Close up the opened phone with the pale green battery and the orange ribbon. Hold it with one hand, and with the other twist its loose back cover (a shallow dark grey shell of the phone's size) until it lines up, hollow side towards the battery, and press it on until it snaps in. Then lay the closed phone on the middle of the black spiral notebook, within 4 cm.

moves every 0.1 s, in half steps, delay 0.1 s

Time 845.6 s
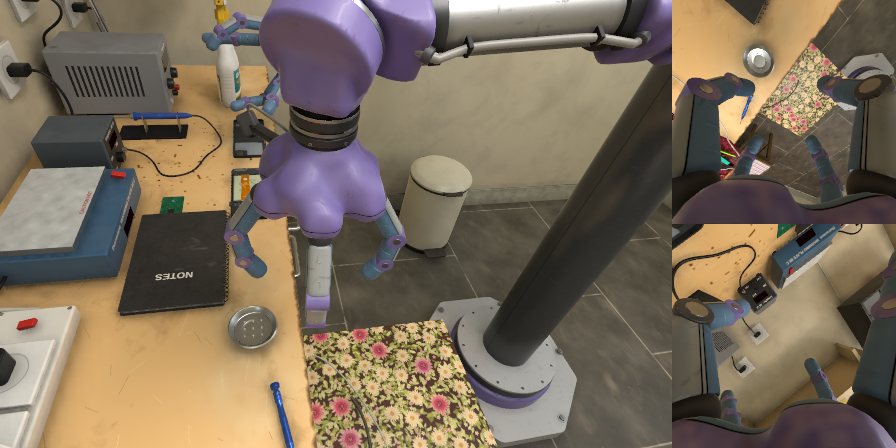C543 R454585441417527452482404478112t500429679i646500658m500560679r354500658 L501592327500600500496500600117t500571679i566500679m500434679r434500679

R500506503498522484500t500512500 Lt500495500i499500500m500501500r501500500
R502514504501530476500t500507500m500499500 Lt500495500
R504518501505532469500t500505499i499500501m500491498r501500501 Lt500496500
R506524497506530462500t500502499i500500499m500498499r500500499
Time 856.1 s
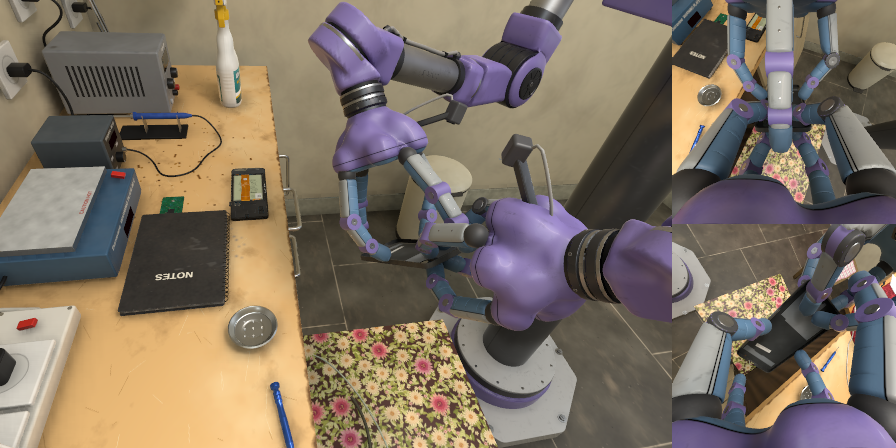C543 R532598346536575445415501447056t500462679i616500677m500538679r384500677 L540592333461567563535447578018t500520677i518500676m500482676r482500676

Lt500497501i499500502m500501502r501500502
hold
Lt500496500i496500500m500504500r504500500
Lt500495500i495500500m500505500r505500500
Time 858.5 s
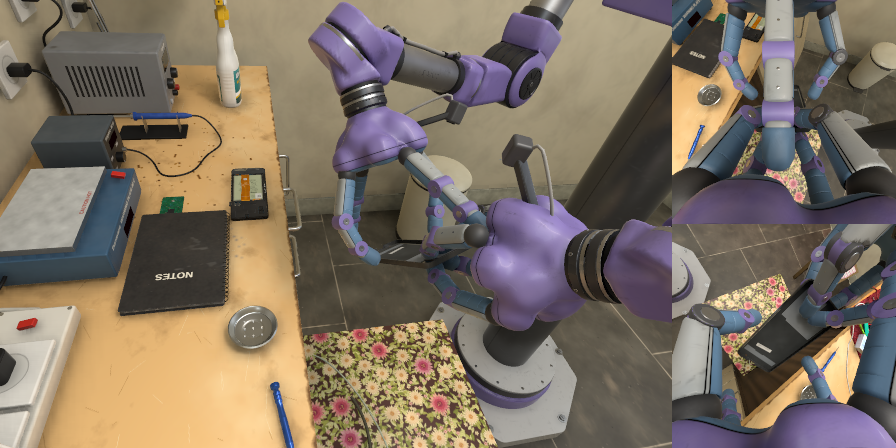C543 R532598346536575445415501447092t500444679i646500658m500556678r355500658 L540592333460567563535447578003t500511678i511500679m500489679r489500679

R495490509
R488476519
R481462529
R473446540
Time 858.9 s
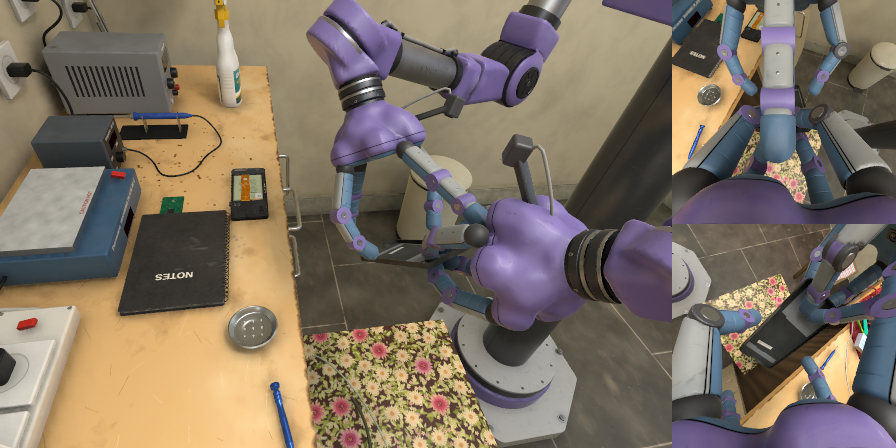C543 R530594349536575445415501447092t500444679i646500658m500556679r354500657 L541592333460567563535447578003t500511678i511500679m500489679r489500679

R469436550497498500500
R469434550 L500500500496506507500
R473444543 L500500500490516516500
R481462532 L500500500482530527500
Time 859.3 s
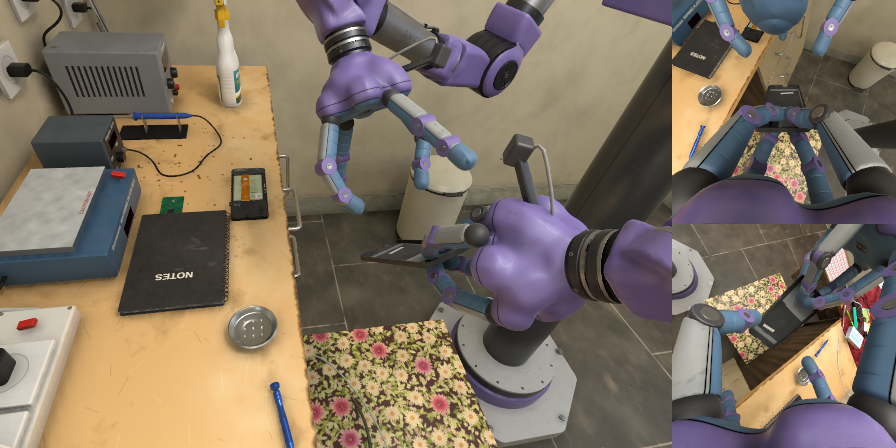C543 R524581359535575444415500447092t500444679i646500658m500556679r354500657 L540592333460567563539450578003t500511678i511500679m500489679r489500679

R488476519 L500500500473544540500
R495488509 L500500500466556553500
L500500500463564559500
L500500500460566562500i483500490r518501489
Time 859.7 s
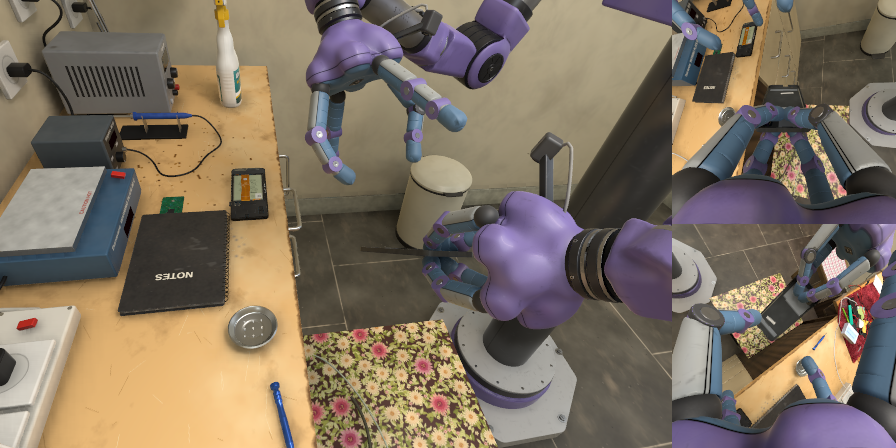C543 R522577362536575444415500447092t500444679i646500658m500556679r354500657 L541592333460567563574484565003t500511678i511500679m500489679r489500679

L500500500459566563500
L500500500460566562500
L500500500460568562500
R500502500 L500500500460568562500
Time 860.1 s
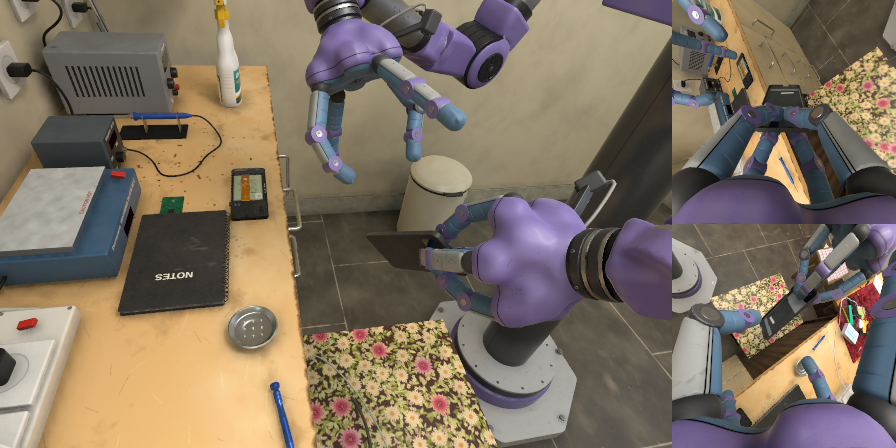C543 R522577362536575444416500446092t500444679i646500658m500556679r354500657 L540592333460567563591536520003t500511678i511500679m500489679r489500679

R501504499 L500500500459566563500
R504508493 L500500500460566565500
R510520484 L500500500460568562500
R516532474 L500500500460568562500
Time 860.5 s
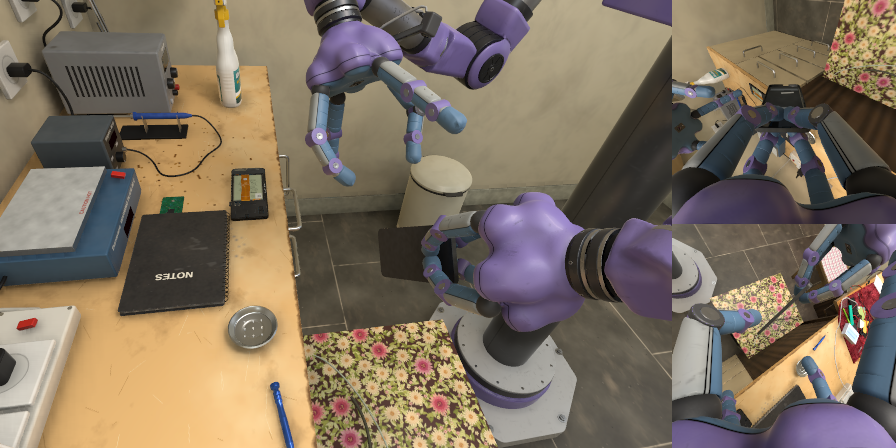C543 R522578361536575444416500446092t500444679i646500658m500556679r354500657 L541592333460567563562570464003t500511678i511500679m500489679r489500679

R523548464 L500500500460566562500
R527556457499500501500 L500500500460566562500
R529558456 L500500500463562559500
R525552460 L500498500467554552500
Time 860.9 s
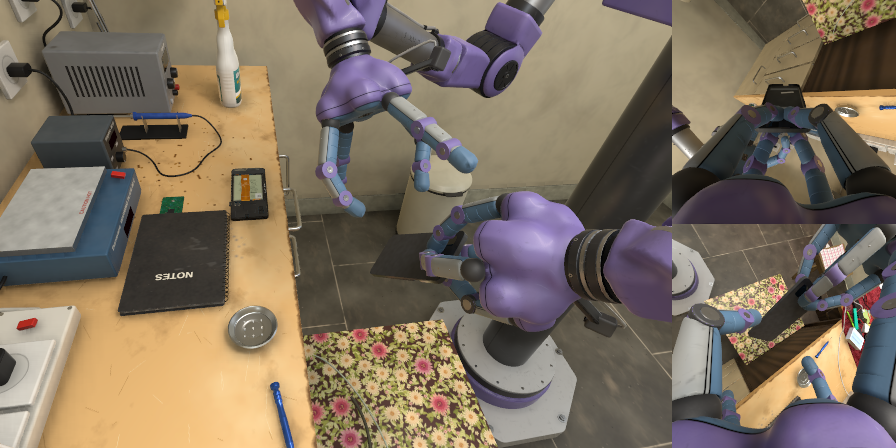C543 R527589353536574444416500446092t500444679i646500658m500556679r354500657 L540592333461567563502569427003t500511678i511500679m500489679r489500679

R519538471 L500500500477540539500
R512526481 L500500500485526524500
R505514491 L500500500492512511500
hold
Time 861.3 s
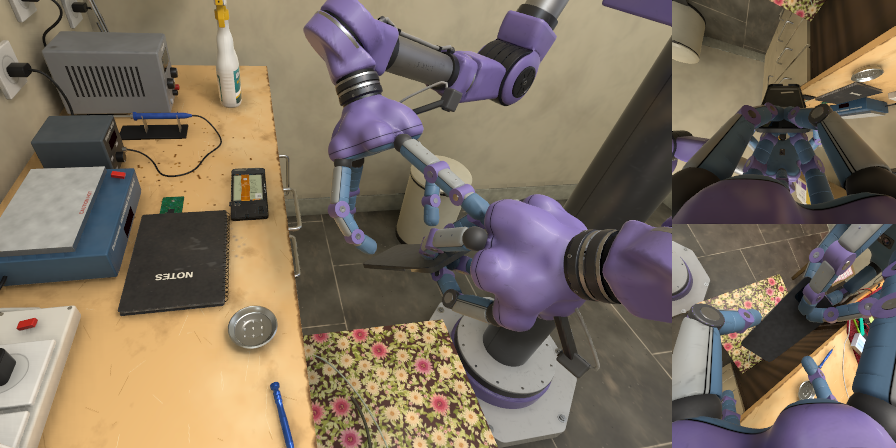C543 R531596348536574444416500446092t500444679i646500658m500556679r354500657 L540592333460567563466553422003t500511678i511500679m500489679r489500679

hold
R503502497
R506508494499500499500
R507514490
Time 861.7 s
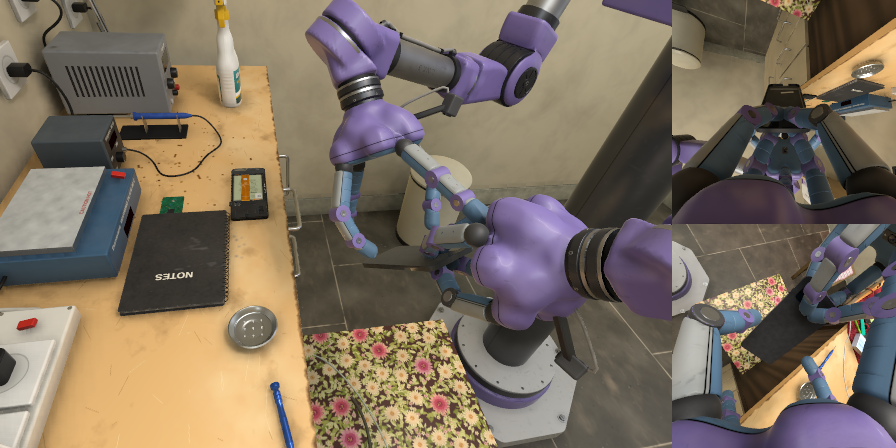C543 R531597347536574443416500446092t500444679i646500658m500556679r354500657 L540592333460567563466552422003t500511678i511500679m500489679r489500679

R510518487497500497500
R510516487
R505512491
Li483501489r518502488
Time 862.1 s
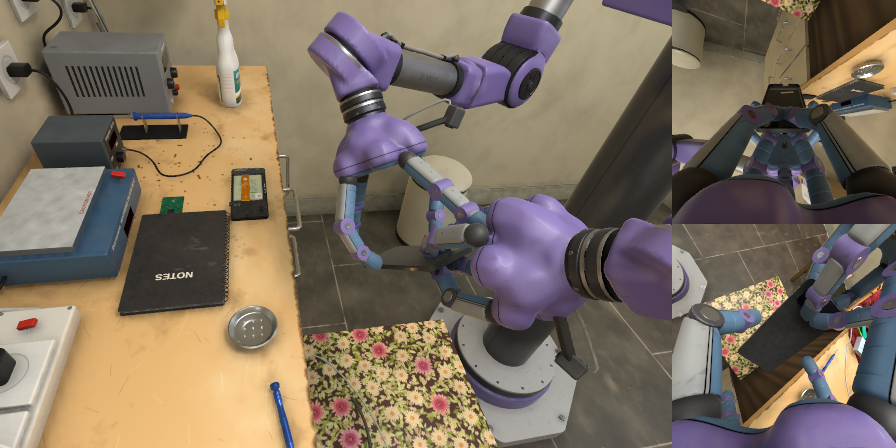C543 R533600345537573442416500446092t500444679i646500658m500556679r354500657 L540592333460567563466552422003t500511678i511500679m500489679r489500679

hold
hold
Rt500512500m500489500
hold
Rt500512500m500488500
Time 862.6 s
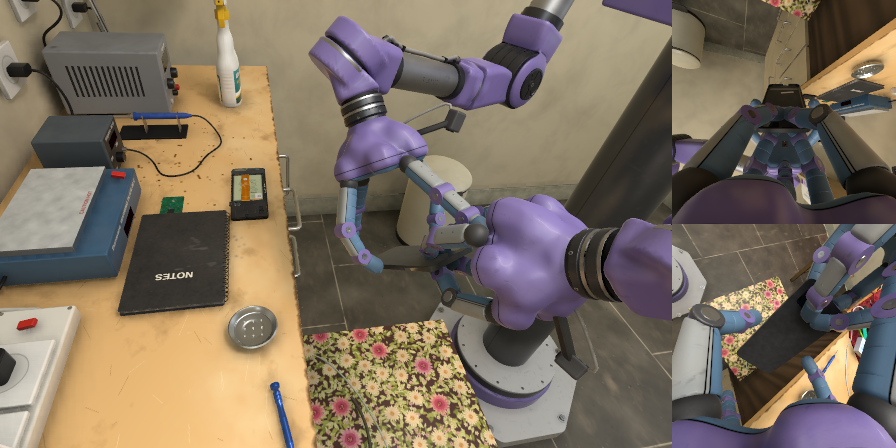C543 R533600345537573442416500446075t500454679i646500658m500548679r354500657 L540592333460567563466552422003t500511678i511500679m500489679r489500678

Rt500512500m500488500
Rt500499500m500488500
Rm500488500
Rt500506498m500496498r501500501
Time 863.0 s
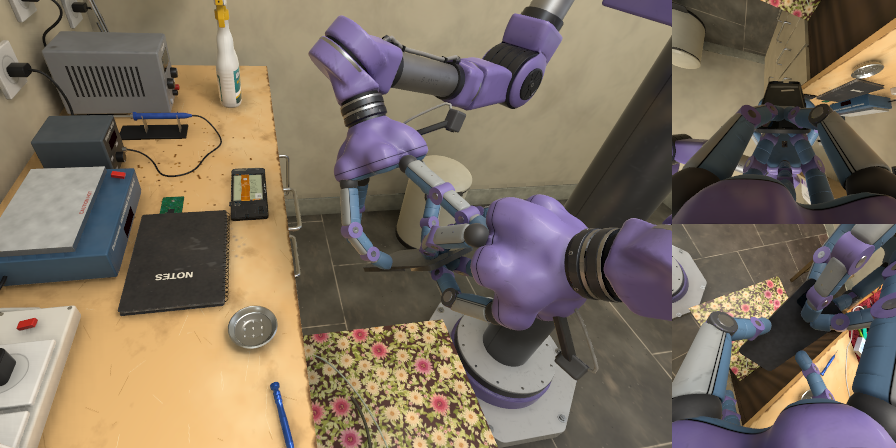C543 R533600345537573442416500446058t500459679i646500658m500537679r354500657 L540592333460567562466552422002t500511678i511500678m500489679r489500678

Rt500516496i496500503m501489494r506500505
Rt500520493i493500506m501481489r507500506
Rt500519492i492500506m500478489r508500506
Ri492500506r508500506
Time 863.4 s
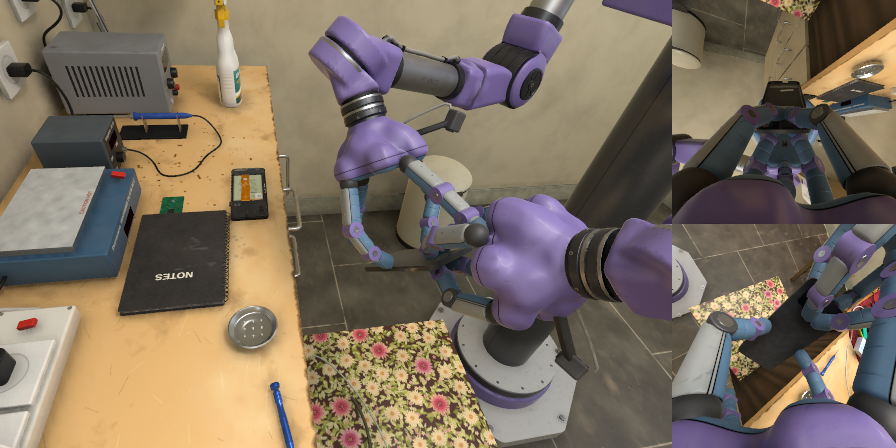C543 R533600345537573443416500446056t500462679i641500662m501538679r360500662 L540592333460567562466552422002t500511678i511500678m500489679r489500678

Ri492500506r508500506
Ri492500505r508500505
Ri492500505r508500505
Ri492500505r508500505
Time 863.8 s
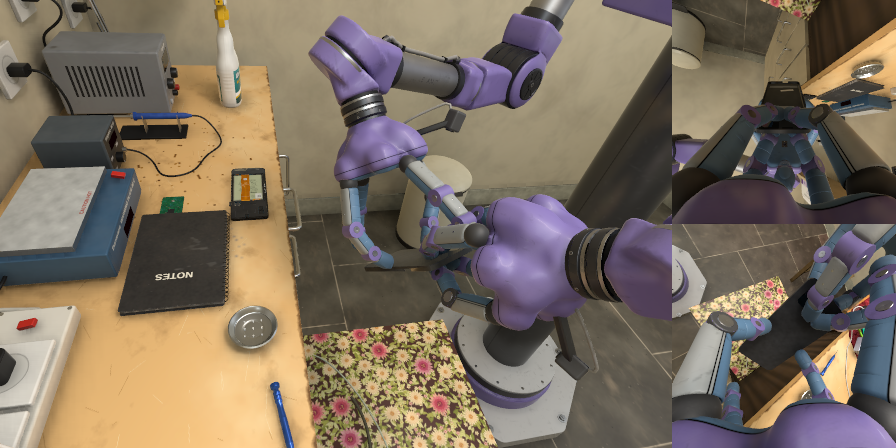C543 R533600345537573443416500446056t500462679i631500669m501538679r370500669 L540592333460567562466552422002t500511678i511500678m500489679r489500678

Ri492500505r508500505 Lt500491495i487500492m500513492r513502492
Ri491500505r509500505 Lt500497499i496500498m500504498r505501498
Lt500501500i501500500m500499500r499500500
Ri495500502r504500502 Lt500503500i503500500m500497500r497500500
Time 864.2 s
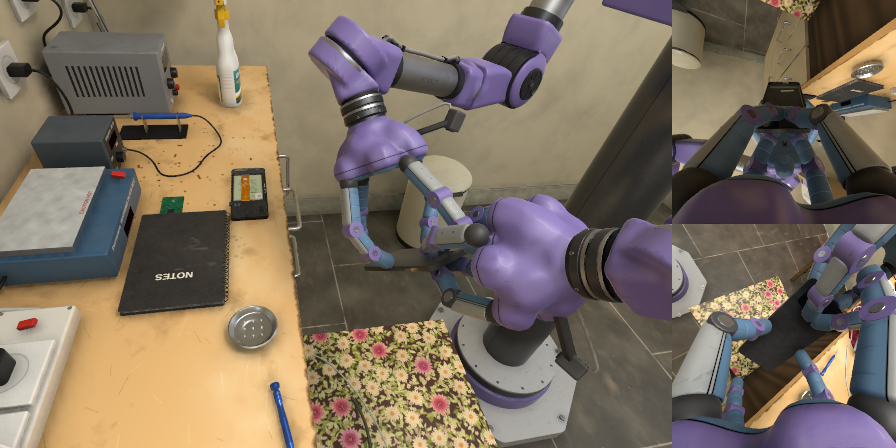C543 R533600345537573442416500446055t500462679i620500675m500537679r381500676 L540592333460567562466552422005t500512679i512501679m500488679r488500679

Ri496500502r503500501 Lt500505499i505500499m500495499r495500499
Lt500517499i518499499m500484500r483500499
Lt500523499i524499499m500481500r480500500
Rt500506499i499500500m499491497r501500500 Lt500515500i517499501r485500501
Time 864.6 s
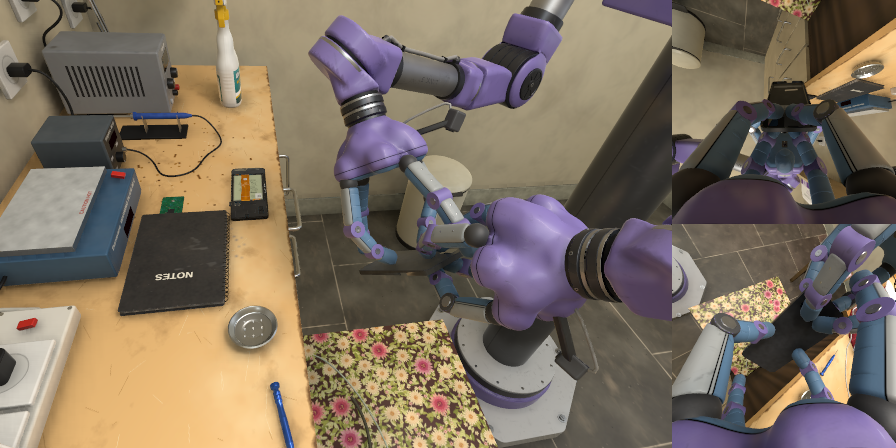C543 R533600345537573442416500446022t500478672i616500677m500519670r384500677 L540592333460567563466552422027t500525678i523501678m500479678r478500678

Lt500504501i507500502r493500501
Rt500487507i530500480m500515509r470500481 Lt500498501i500500501
Rt500495504i526500484m500505506r474500484 Li498500500
Rt500494504i521500486m500512507r481500487
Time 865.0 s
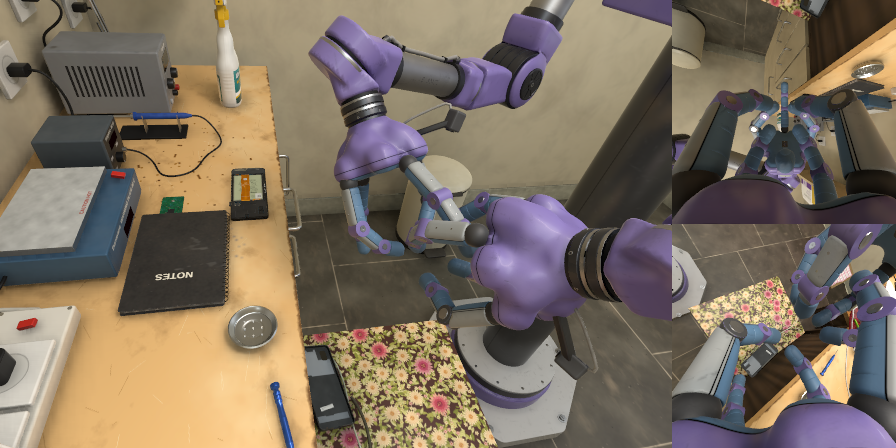C543 R533600345537573442416500446031t500473677i637500664m500524675r362500665 L540592333460567563466552422046t500533679i534500679m500467679r467500679

Ri509500493r492500493
hold
Rt500504501m500498501 Lt500505500i505500500m500495500r495500500
L503494494t500506500i506500500m500494500r494500500
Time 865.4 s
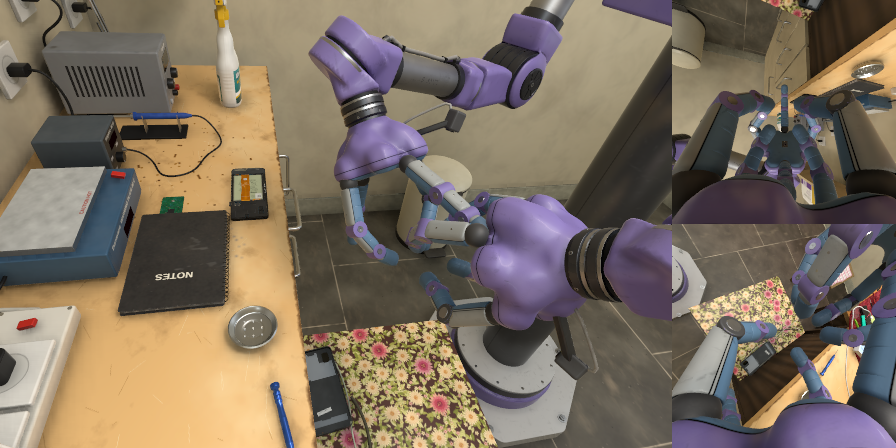C543 R533600345537573442416500446038t500472678i645500658m500529678r355500658 L540592333460567563466552422046t500533679i533500679m500467679r467500679

Rm500496500 L508488489i505500500
Rt500502499m500497499 L515476478
Rt500507497i496500503m500490496r504500503 L521464467
Rt500503499i499500500m500497499r500500501 L527454457
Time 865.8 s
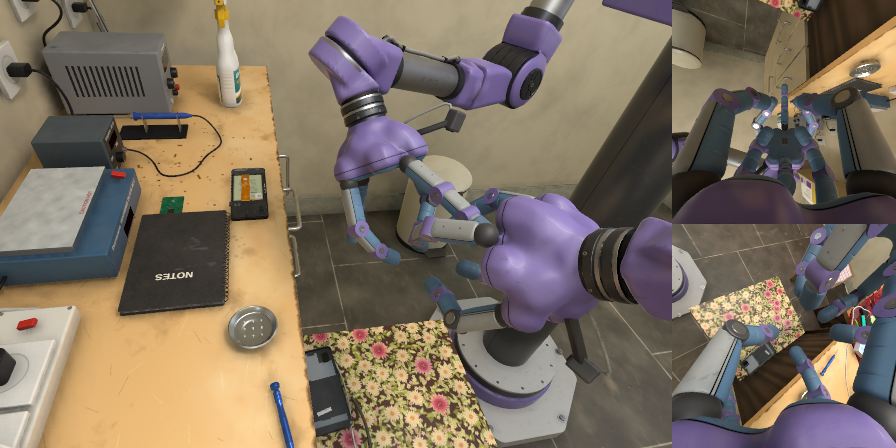C543 R533600345537573442416500446028t500477678i645500658m500525678r355500658 L543588330460567562466552422058t500539679i539500679m500462679r462500679

R500502500t500506497i496500503m500491496r504500503 L530450451
R496518502500506500500t500496502i503500498m500504503r498500498 L529452456
R489536503503512500500m500504503 L525456460
R485562507506518500500 L518468470
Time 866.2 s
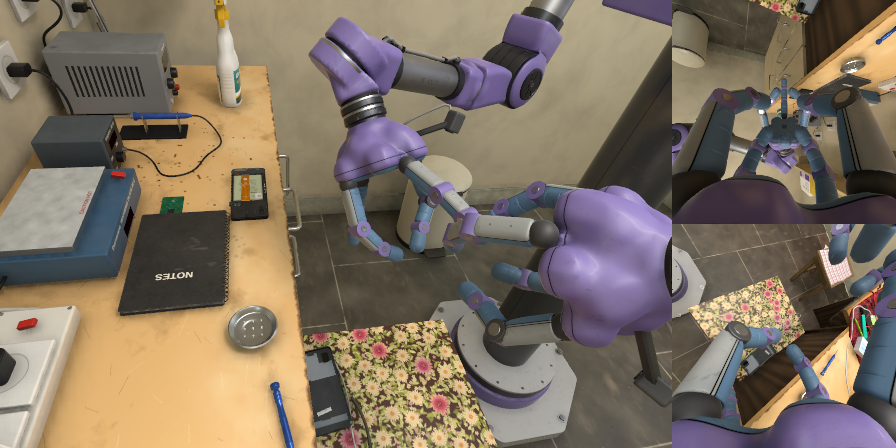C543 R532603345535573442414501449021t500479678i645500658m500520677r357500659 L549578320460567562466552422058t500539679i539500679m500461679r462500679

R480582512506522503500r498500499 L511480480
R478598517506524506500 L505490491
R478604520509524508500
R479608522509524511500
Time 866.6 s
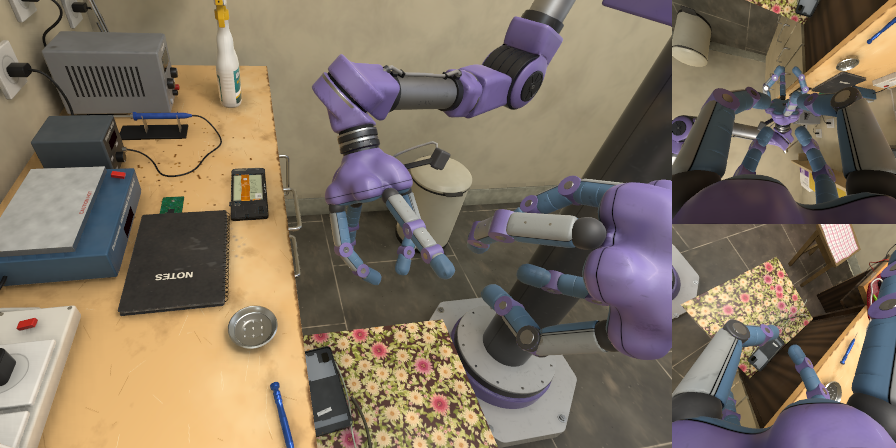C543 R527620347525576441408501462027t500477679i646500658m500523679r353500657 L551574317460567562466552422058t500539679i539500679m500461679r462500679

R481608526510522513500
R481608529510520515500
R481608529510520518500
R481608529510518524500
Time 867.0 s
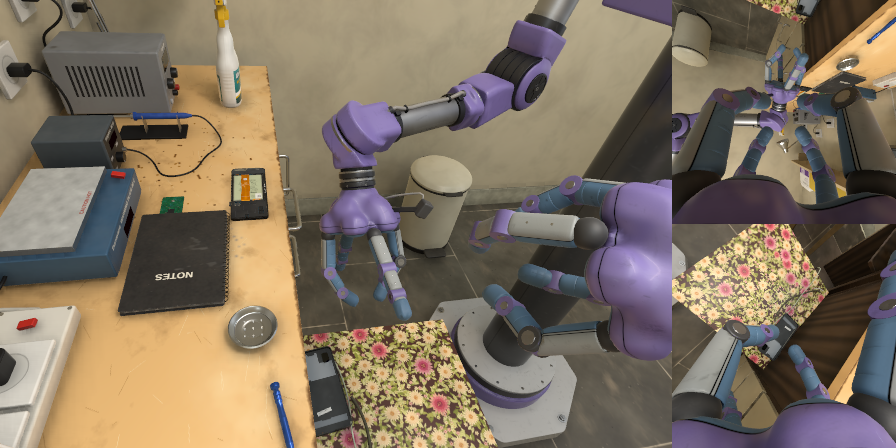C543 R523643353510582444403495476027t500477679i646500658m500523679r354500657 L551574317460567563466552422058t500539679i539500679m500461679r462500679

R478606526512514528500
R472602518512510534500
R466594509512508539500
R463572498511504541500
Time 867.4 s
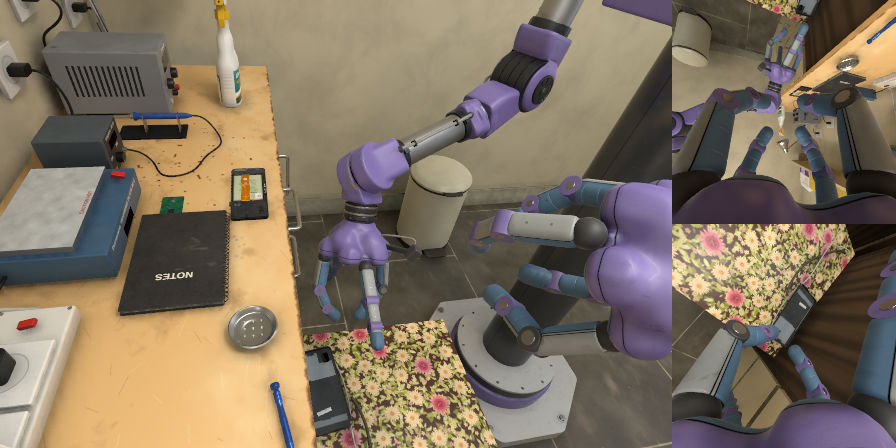C543 R515668358486586451405474483027t500477679i646500658m500523679r354500657 L551574317460567562466552422058t500539679i539500679m500461679r462500679

R464548488508500538500
R471528484505498530500
R483516486502498518500
R491508492500500511500
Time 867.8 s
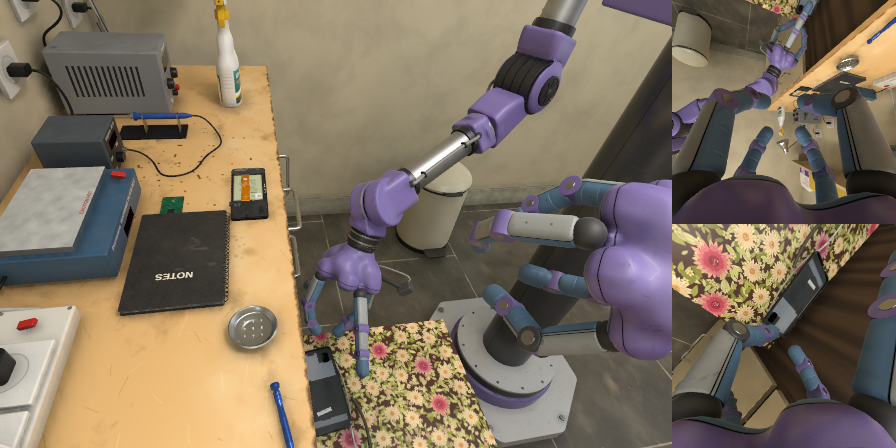C543 R509675356470584454412457481027t500477679i646500658m500523679r354500657 L551574317460567562466552422058t500539679i539500679m500461679r462500679

R497504497
R501502499
hold
hold
hold
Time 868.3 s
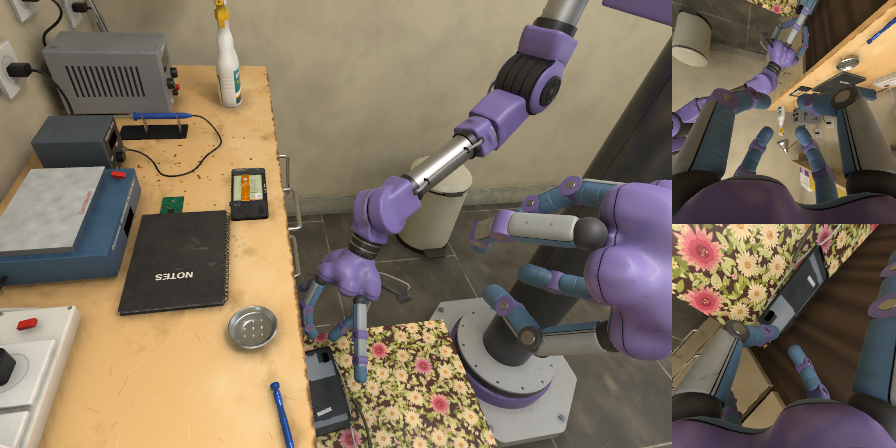C543 R508676355467582454413454481027t500477679i646500658m500523679r354500657 L551574317460567563466552422058t500539679i539500679m500461679r462500679

R496508493
R491516486500500503500
R487524479503502506500
R485530475503502508500
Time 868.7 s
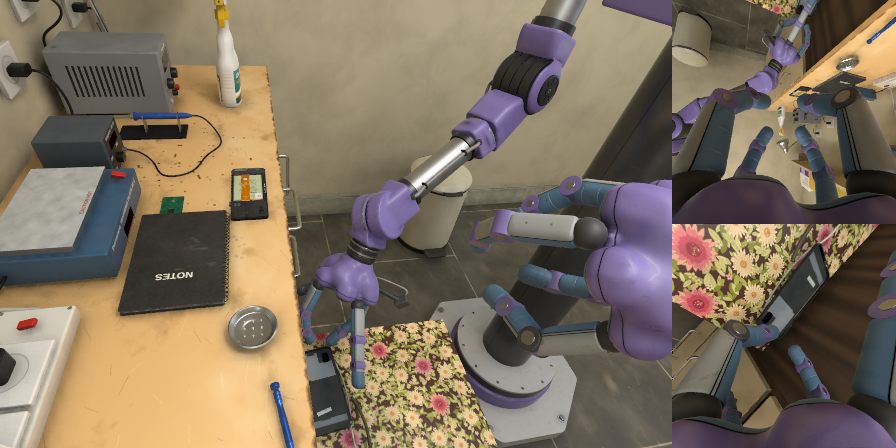C543 R507679353465582455414453481027t500477679i646500658m500523679r354500657 L551574317460567562466552422058t500539679i539500679m500461679r462500679

R487530476502502507500
R491528486502502504500
R496522496
R500518500
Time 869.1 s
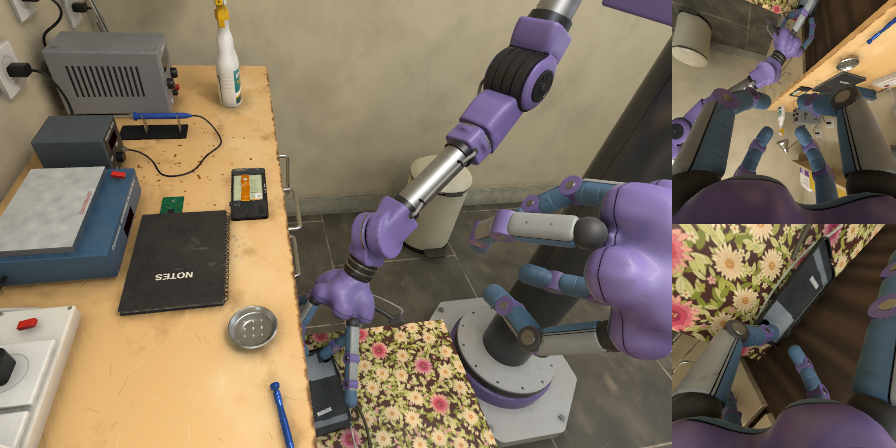C543 R504685349462581456415450481027t500477679i646500658m500523679r354500657 L551574317460567562466552422058t500539679i539500679m500461679r462500679

R500512503
R503508506
R506506514
R510504521t500498501
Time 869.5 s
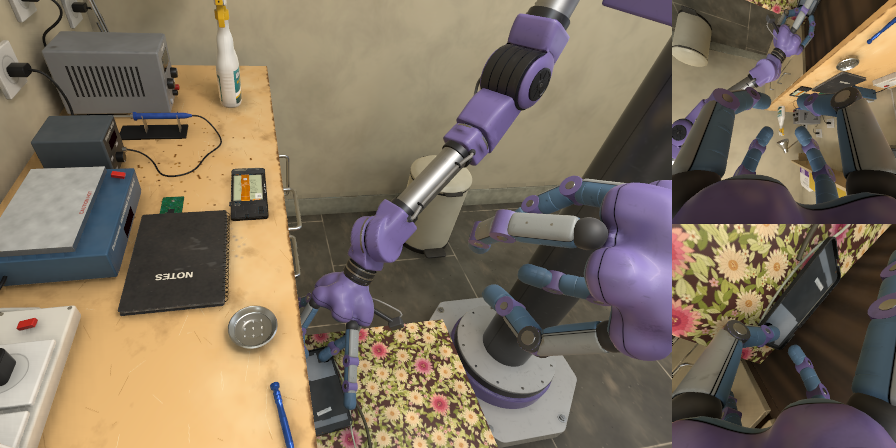C543 R505686351462581456415450481024t500479678i646500658m500523679r354500657 L551574317460567563466552422058t500539679i539500679m500461679r462500679

R515504522t500497501
R519504521t500496502
R527504523500500497500t500495502
R533504526t500494502
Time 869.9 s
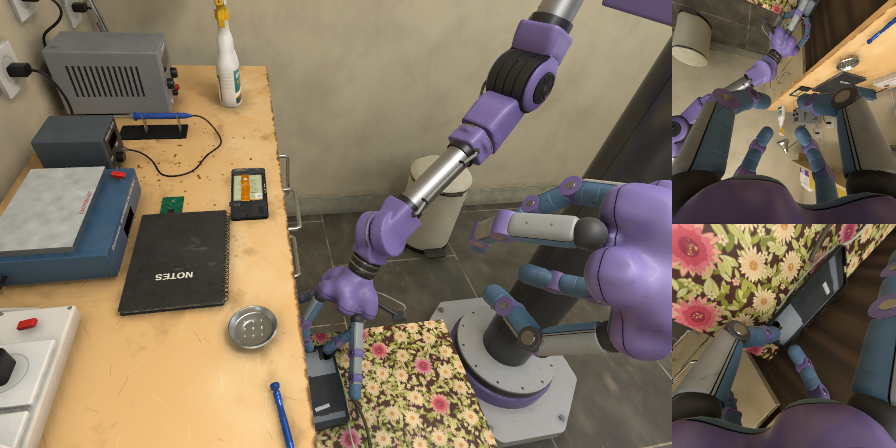C543 R508686355462581456415450482025t500479678i646500658m500523679r354500657 L551574317460567563466552422058t500539679i539500679m500461679r462500679

R536504526501498496500
R537504525t500494502
R539504526498500496500t500493503
R542506526498500496500
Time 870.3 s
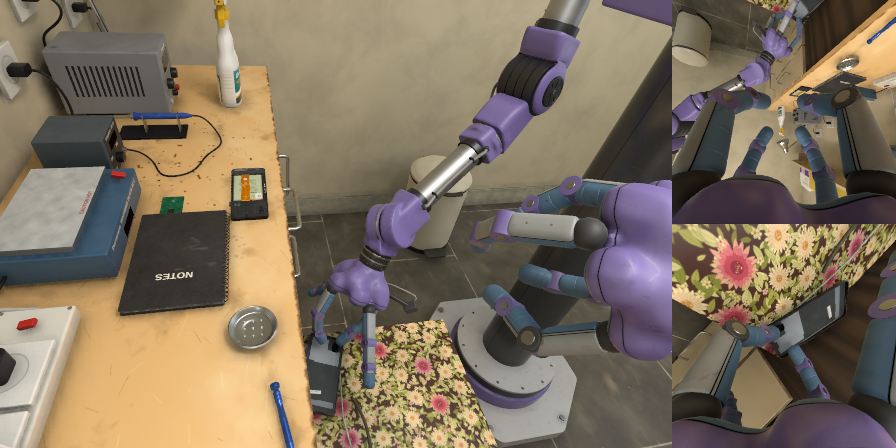C543 R516686360464582456414452481026t500478678i646500658m500523679r354500657 L551574317460567563466552422058t500539679i539500679m500461679r462500679

R540506525500500494500
R542506523501498496500t500493503
R542506523500498497500
R540506522500498497500
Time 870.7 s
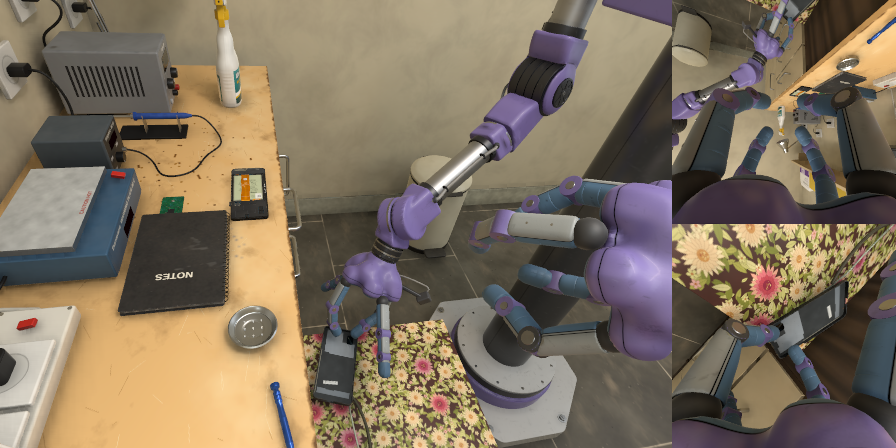C543 R523686365466583456413454481026t500477678i646500658m500523679r354500657 L551574317460567563466552422058t500539679i539500679m500461679r462500679

R534504519500500497500
R526498514500500497500t500492504
R517486508497498497500
R509476503
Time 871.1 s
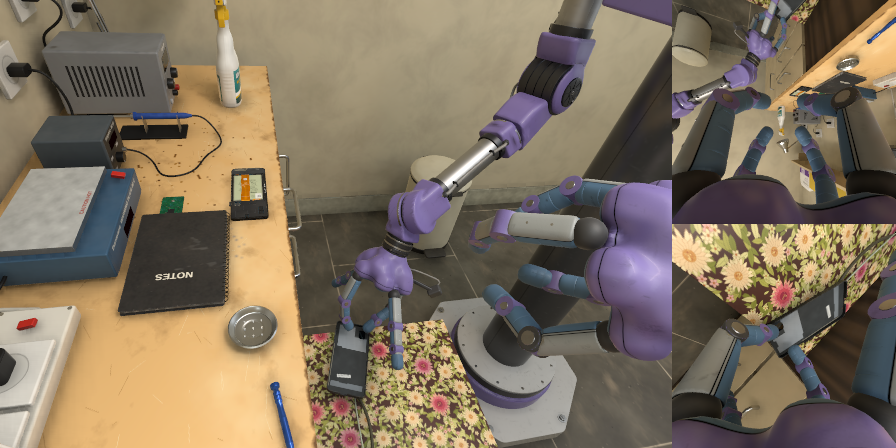C543 R529685367468583455412456481031t500472681i646500658m500523679r354500657 L551574317460567563466552422058t500539679i539500679m500461679r462500679

R503474500499498499500t500498501
R500476497497498500500t500498499m500506500
R499482499500492503500t500488498m500518500
R497488500504484507500t500477498m500528500
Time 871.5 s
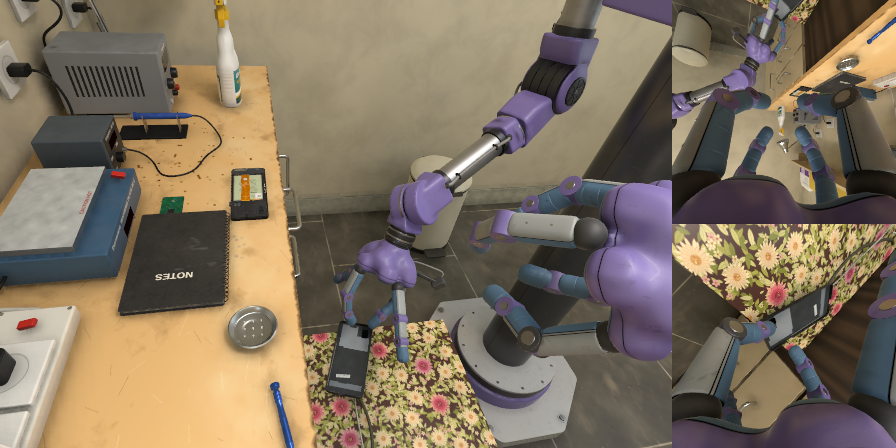C543 R529680367469583453413455479044t500466681i646500658m500530679r354500657 L551574317460567563466552422058t500539679i539500679m500461679r462500679

R496486502510474513500t500478498m500526500
R494482503515464519500t500487499
R496478504519452526500
R496478504523442531500
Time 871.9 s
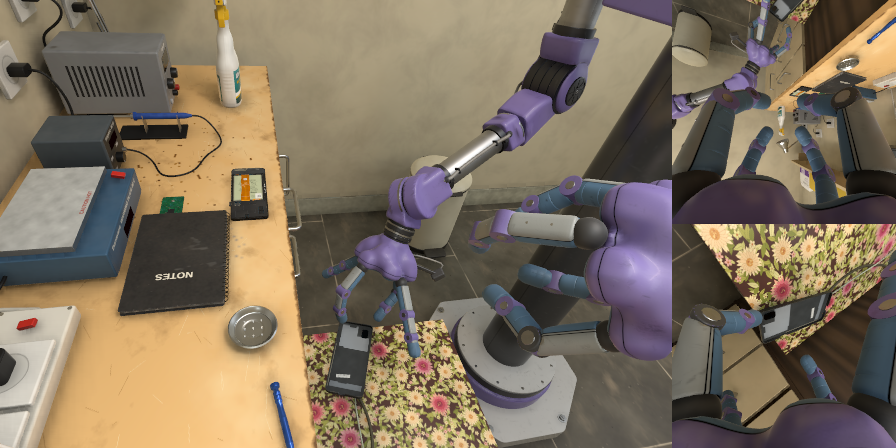C543 R528676368470583454429448453090t500445679i646500658m500555679r354500657 L551574317460567563466552422058t500539679i539500679m500461679r462500679

R499480507525438532500
R502482507523438531500
R504486507523438528500
R504490507525440526500
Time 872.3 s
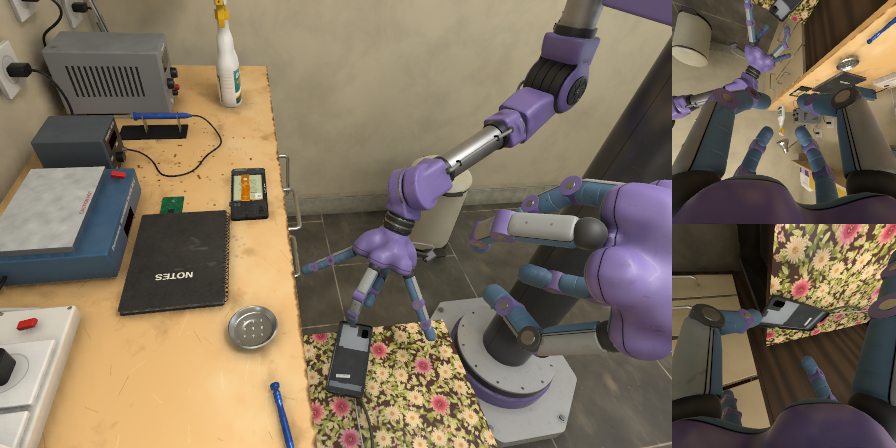C543 R528673369472585455471448420091t500445679i646500658m500555679r354500657 L551574317460567563466552422058t500539679i539500679m500461679r462500679

R504494504525438526500
R506498503523436525500
R503500500523434525500
R501504499525434524500
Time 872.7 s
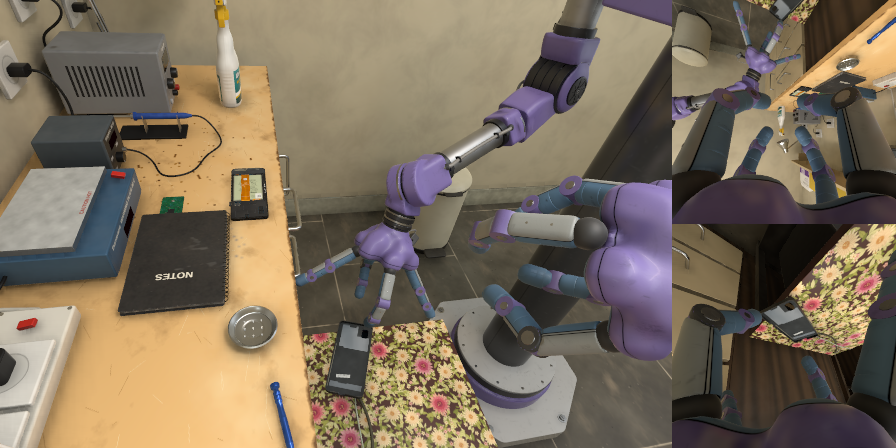C543 R529672370476588458521462410091t500445679i646500658m500555679r354500657 L551574317460567563466552422058t500539679i539500679m500461679r462500679

R501506493523432522500
R498508490523432519500
R495510487520434517500
R493510482519436515500
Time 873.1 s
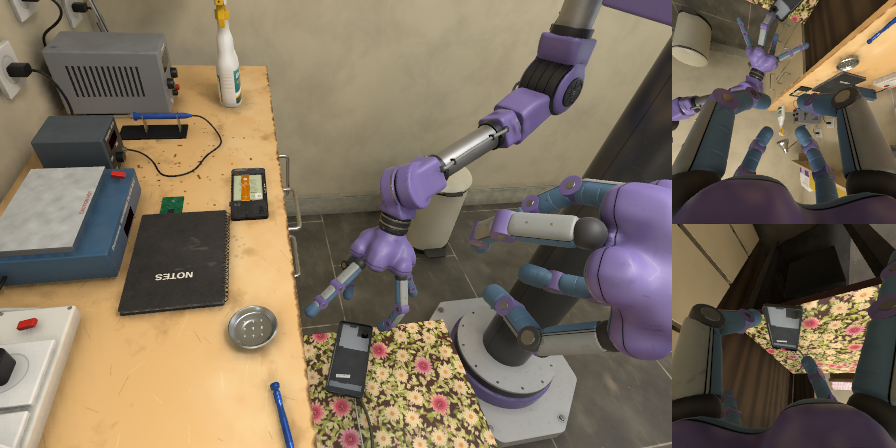C543 R529674368483591462566482427091t500445679i646500658m500555679r354500657 L551574317460567562466552422058t500539679i539500679m500461679r462500679

R488510478517434514500
R487508473519434512500
R485506475516442510500
R490506479510454507500
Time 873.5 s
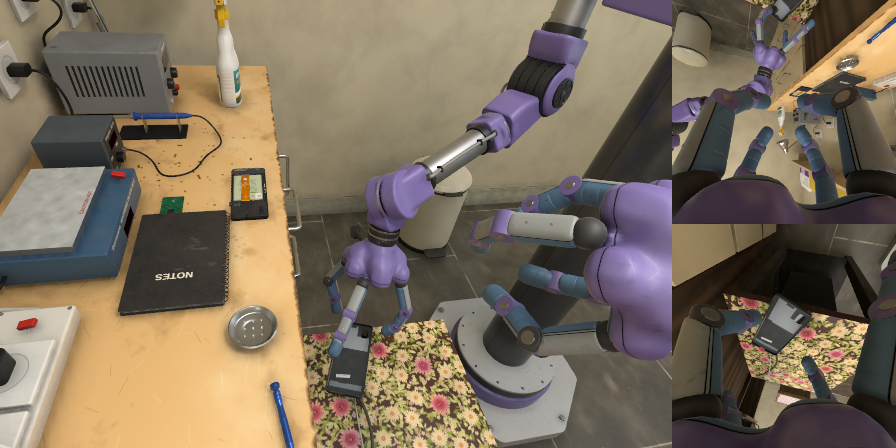C543 R527676363492595468595498468091t500445679i646500658m500555679r354500657 L551574317460567562466552422058t500539679i539500679m500461679r462500679

R491506486506470506500
R496506493503484503500
R497504497
R500504500
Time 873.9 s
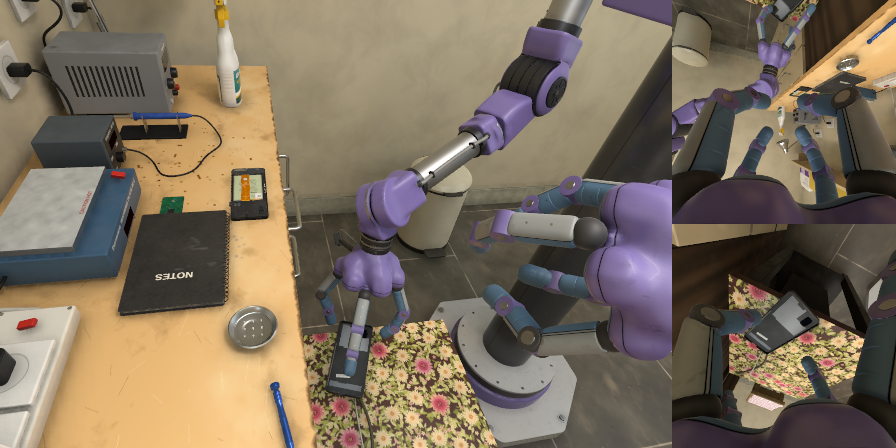C543 R526677362493595470598500479091t500445679i646500658m500555679r354500657 L551574317460567563466552422058t500539679i539500679m500461679r462500679

hold
R500500500
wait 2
R497504494501500499500
R494508486504498496500
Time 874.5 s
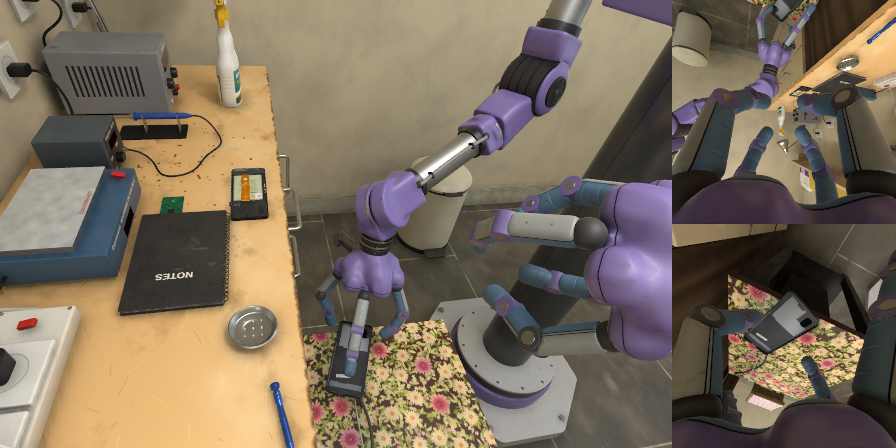C543 R526678361494595470598500478091t500445679i646500658m500555679r354500657 L551574317460567563466552422058t500539679i539500679m500461679r462500679

R491514475506496494500
R491522469505496491500
R489528468505498491500
R489528471506498494500
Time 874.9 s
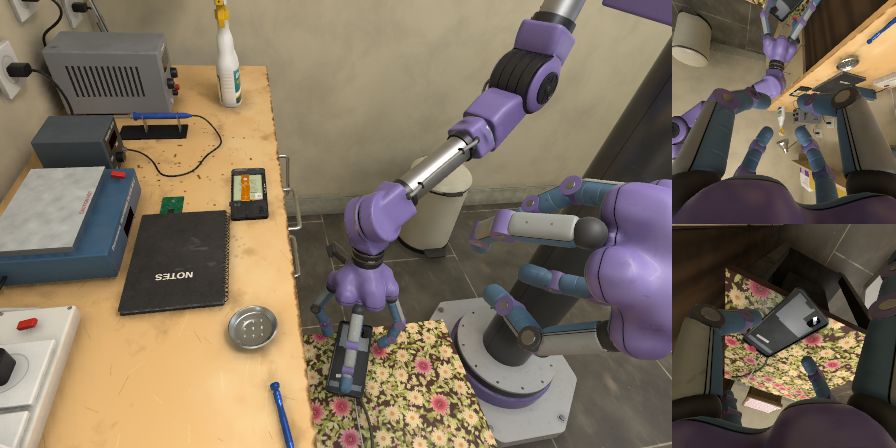C543 R524682355500596473598495480091t500445679i646500658m500555679r354500657 L551574317460567562466552422058t500539679i539500679m500461679r462500679

R495526479
R501522487501500499500
R501516496
R500508497
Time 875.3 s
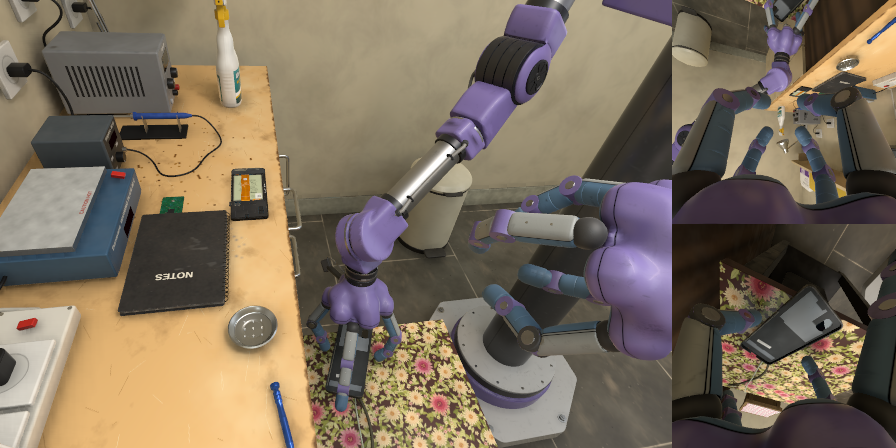C543 R523687352501597475598494481091t500445679i646500658m500555679r354500657 L551574317460567562466552422058t500539679i539500679m500461679r462500679

hold
hold
Rt500506500m500494500
Rt500512500m500488500
Rt500512500m500488500
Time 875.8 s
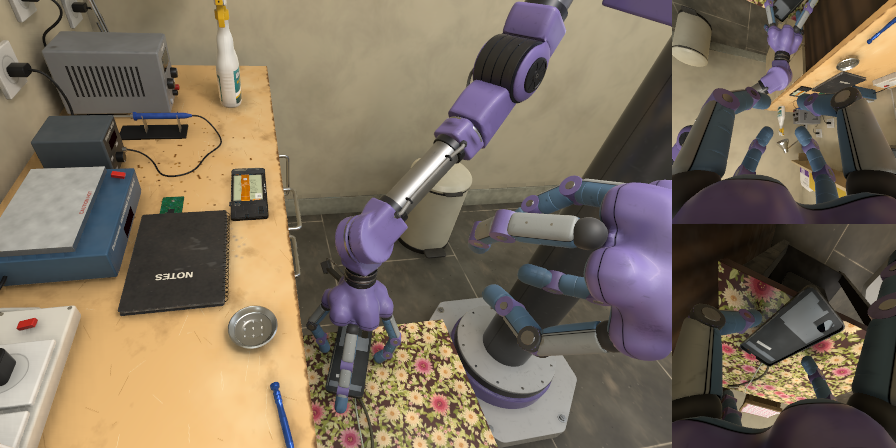C543 R523687352501597475598494481084t500448679i646500658m500552679r354500657 L551574317460567563466552422058t500539679i539500679m500461679r462500679

Rt500512500m500488500
Rt500512500m500488500
Rt500512500m500487500
Rt500504498m500493497r501500501
